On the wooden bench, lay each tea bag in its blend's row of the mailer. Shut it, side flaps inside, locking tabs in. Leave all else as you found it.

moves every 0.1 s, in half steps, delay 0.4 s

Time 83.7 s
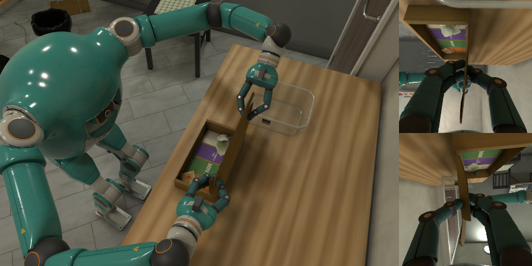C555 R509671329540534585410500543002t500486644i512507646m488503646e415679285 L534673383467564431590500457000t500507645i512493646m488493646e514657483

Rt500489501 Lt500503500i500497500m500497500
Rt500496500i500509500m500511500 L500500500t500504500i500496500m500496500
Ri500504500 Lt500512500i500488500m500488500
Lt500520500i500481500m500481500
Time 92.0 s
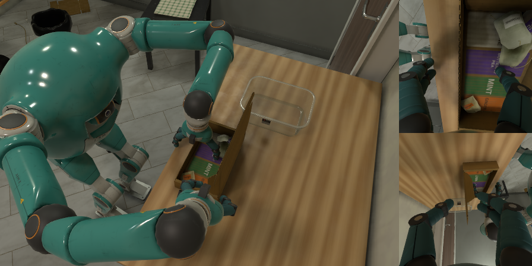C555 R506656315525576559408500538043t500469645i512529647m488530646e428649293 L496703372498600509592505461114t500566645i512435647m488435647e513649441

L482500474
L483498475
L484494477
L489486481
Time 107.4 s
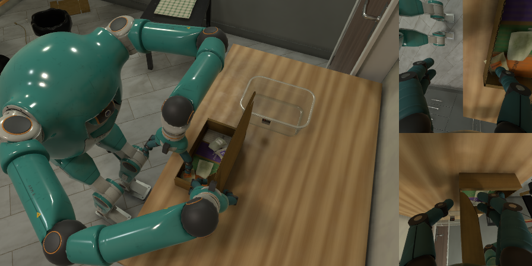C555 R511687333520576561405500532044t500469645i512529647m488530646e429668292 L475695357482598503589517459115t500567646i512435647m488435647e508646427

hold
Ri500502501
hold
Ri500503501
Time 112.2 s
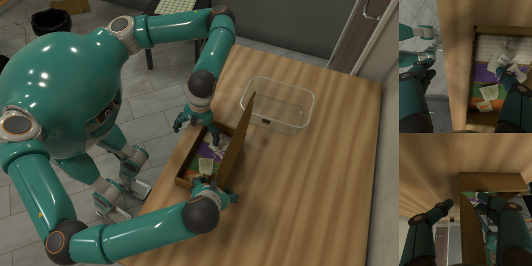C555 R512689335521576562405500532044t500469645i512530647m488530646e429670292 L497700384494600503591507459115t500567645i512435647m488435647e515646455

L507494512
L503484505
L502466499499500503500
L503452498495500503500
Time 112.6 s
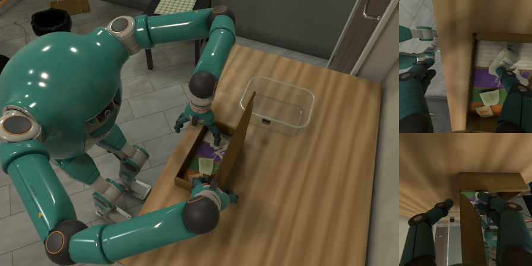C555 R511689335521576562405500532044t500469645i512530647m488530646e429670292 L498702386494600502591506459115t500567645i512435647m488435647e516647458

L506440499485500507500
L510436496480500510500
Ri500508501 L507448496482500509500
L504464495487500506500
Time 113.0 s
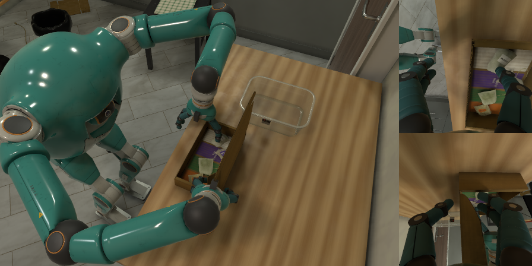C555 R512689335521576562405500532044t500469645i512530647m488530646e429670292 L499698387493600502591507459114t500566646i512435647m488435647e515646460

L503482498493500504500
L502494499
hold
hold
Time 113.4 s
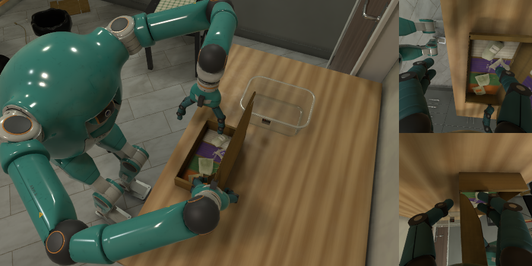C555 R512689335521576562405500532044t500469645i512530647m488530646e429670292 L500686387488599490590507458114t500566646i512435647m488435647e514643465

Ri500508502 L500496504t500492500i500508500m500509500
L501490509t500489500i500512500m500512500
L503482520t500490500i500512500m500512500
L503474528t500493500i500512500m500512500e493486530
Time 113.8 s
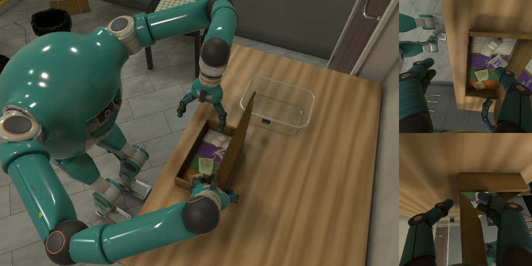C555 R512689335521576562405500532044t500469645i512530646m488530646e429670292 L500683386486598487590507458114t500566646i512435647m488435647e514643466

L509470534496500500500t500495500i500512500m500512500e490484537
L517468539494498501500t500495500i500512500m500512500
L527472540489498502500t500494499i500512500m500512500
L536478539486498504500t500492499i500512500m500512500
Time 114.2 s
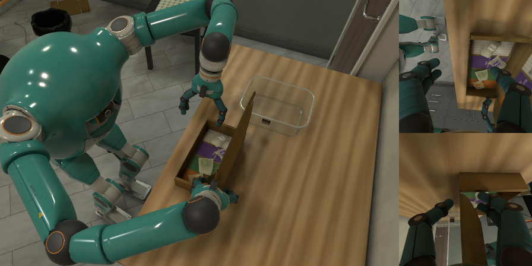C555 R512689335521576562405500532045t500469645i512530646m488530646e429670292 L501680390486598487590507458092t500556646i512447647m488447647e514642468

L538480540483500506500t500491500i500512500m500512500
L539482537482500504500t500491500i500512500m500512500
L539480537482498504500t500489500i500512500m500512500
L541480536483498503500t500488500i500507500m500505500
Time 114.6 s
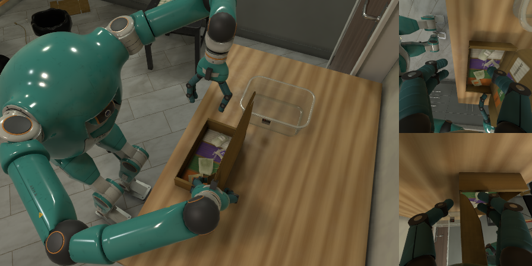C555 R512689335521576562405500532044t500469645i512530646m488530646e429670292 L505674398485597481591505458070t500549646i512461647m488462647e512640478

Ri500508502 L541482536483498503500t500488500i500505500m500505500
L539482533483498503500t500488500i500504500m500504500
L539482525484500505500t500499500i500502500m500502500
L540484515486500504500t500496499i500506499m500506499
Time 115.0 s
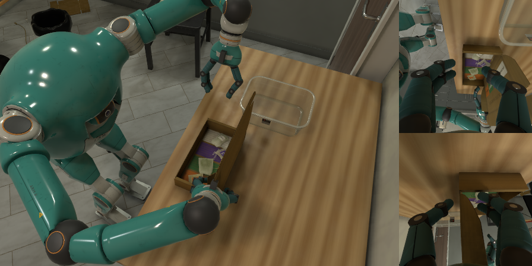C555 R512689335521576562405500532044t500469645i512530646m488530646e429670292 L514669406482593467591503459044t500537645i512475647m488476647e508642491

L543484504488500503500t500497500i500501500m500501500
L543482497490500504500t500493499i500503499m500503499
L543484490493500504500t500498500i500499500m500499500
L544484485492500502500t500499500i500501500m500501500
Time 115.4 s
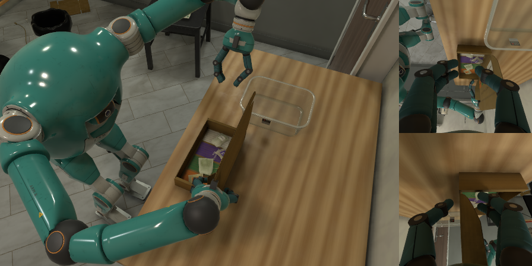C555 R512689335521576562405500532044t500469645i512530647m488530646e429670292 L522665412480588456591501459031t500527645i512479647m488479647e504643499

L543484483492500502500t500495499i500504499m500504499e513496471
L543486483492498502500t500499500i500500501m500500501
L541486482494498501500t500500501i500497501m500497501
L538486481495500503500
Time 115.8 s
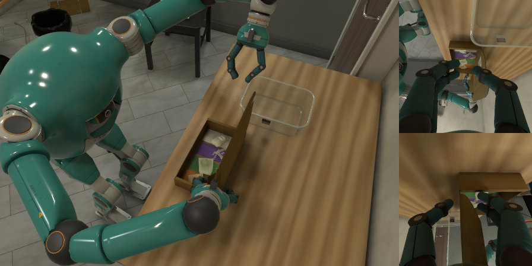C555 R512689335521576562405500532044t500469645i512530647m488530646e429670292 L532662411477584450591500459023t500522645i512482646m488482646e506644497

L528490476495500503500i500498500m500498500
L514498473
L501502467
L494504466
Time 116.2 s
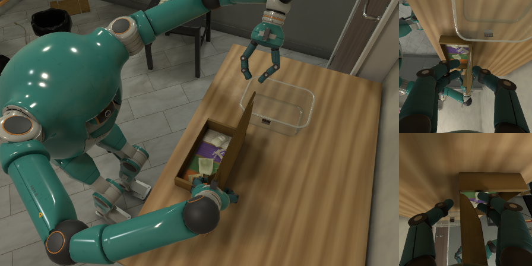C555 R512689335521576562405500532044t500469645i512530647m488530646e429670292 L541658407476580446591500459022t500521645i512481647m488481647e509644490

L494504478
hold
hold
L502500499
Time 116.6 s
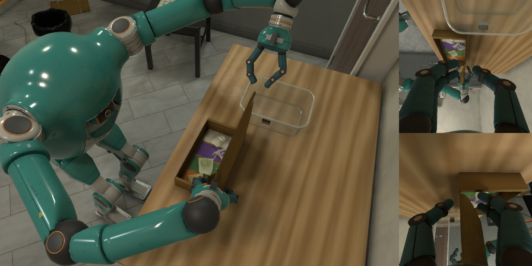C555 R512689335521576562405500532044t500469645i512530647m488530646e429670292 L543658401475579444591501459024t500521646i512480647m488480647e511644483

L501504497497500499500
L496516490494500501500
L492528484489500505500
L490534480487498506500
L490536480487498506500
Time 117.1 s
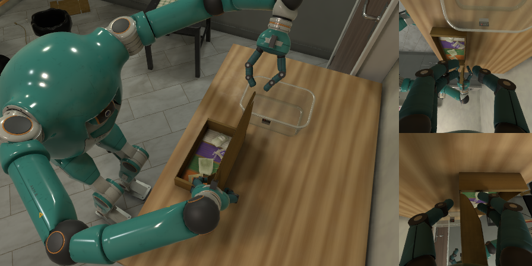C555 R512689335521576562405500532044t500469645i512530647m488530646e429670292 L542658399475579444591500459024t500521646i512480647m488480647e512644482

L489536478487500506500
L492536479487500506500
L492536479487498506500
L491534482487498506500
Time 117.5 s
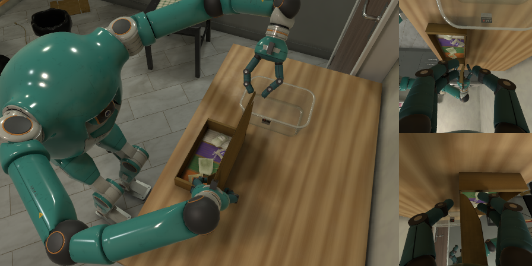C555 R512689335521576562405500532044t500469645i512530647m488530646e429670292 L541663396474574439592500460024t500521646i512480647m488480647e512648485

L495522489
hold
hold
Lt500495500i500504500m500504500
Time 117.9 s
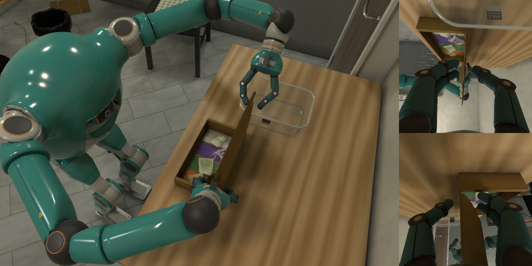C555 R512689335521576562405500532044t500469645i512530647m488530646e429670292 L539671391471567432592499461024t500521646i512480647m488480647e512653488

Lt500494500i500505500m500505500
Lt500494500i500505500m500505500
Lt500494500i500505500m500505500
L499500498t500494500i500505500m500505500
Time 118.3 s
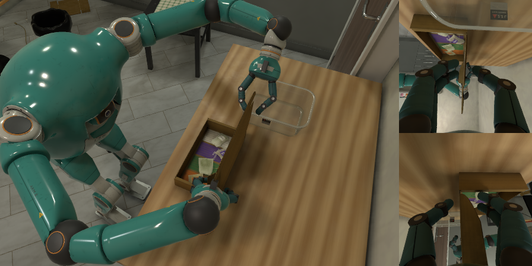C555 R512689335521576562405500532044t500469645i512530647m488530646e429670292 L538673390470564429592499461024t500521646i512480647m488480647e512655489

Lt500494500i500505500m500505500
Lt500494500i500506500m500505500
Lt500495500i500506500m500505500
Li500506500m500505500
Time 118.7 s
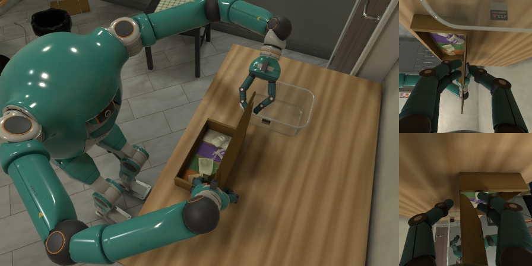C555 R512689335521576562405500532044t500469645i512530647m488530646e429670292 L538673390470564429592499461010t500513646i512486647m488486647e512655489

Lt500494497i500504498m500504498
Lt500483491i500512494m500512494
Lt500474483i500519489m500519489
Lt500472482i500522488m500521489
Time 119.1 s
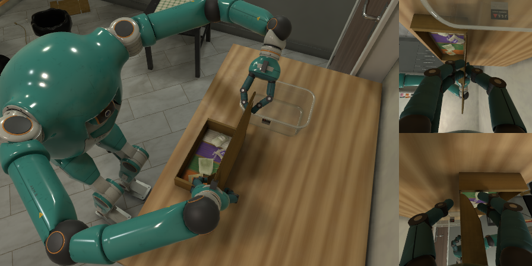C555 R512689335521576562405500532044t500469645i512530647m488530646e429670292 L538673390470564429592499461000t500508646i512492647m488491647e512655489

Lm500521489
hold
R497510499
R497502499 Li500522488
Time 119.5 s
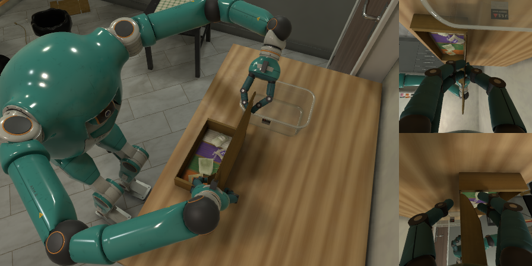C555 R512689335521576562405500532044t500469645i512530647m488530646e429670292 L538673390470564429592499461000t500506645i512493646m488493646e512655489

R495492496
R493486488i500506501
R491484477i500498499
R485488464i500494498
R481488458502500499500t500504500m500496500
R486484457511498498500t500505500i500494499m500495500
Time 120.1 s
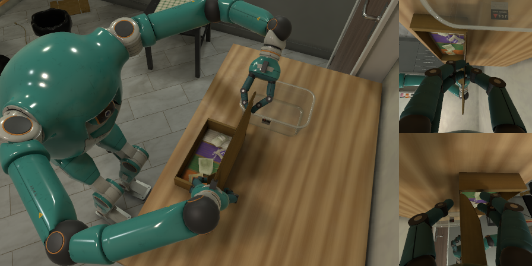C555 R511689335520576561405499532047t500469645i512536648m488530646e429669292 L538673390470564429592500461000t500506645i512493646m488493646e512655489

R492476460523494495500i500495500m500495500
R501466467537490491500t500503500i500495500
R508458471548488487500i500495500
R512458481548488487500t500502500i500499500m500498500
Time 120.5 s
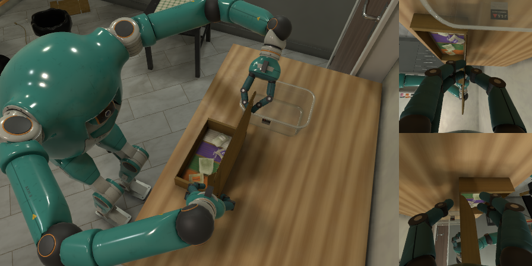C555 R508686328521576561405500532044t500469645i512532647m488529646e425668290 L538673390470564429592499461000t500506645i512493646m488493646e512655489

R514464492540490489500t500506499i500497499m500495499
R513472506530494491500t500500501i500499500m500501500
R510482517518498496500t500498500m500502500
R507492515509500499500 L500500500
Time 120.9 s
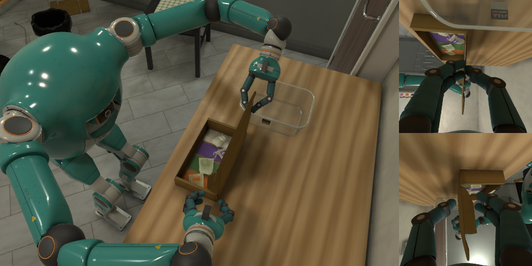C555 R508678320520557580403499525035t500474645i512527646m488525646e427670291 L538673390470564429592499461000t500506645i512493646m488493646e512655489

hold
hold
hold
R498500501
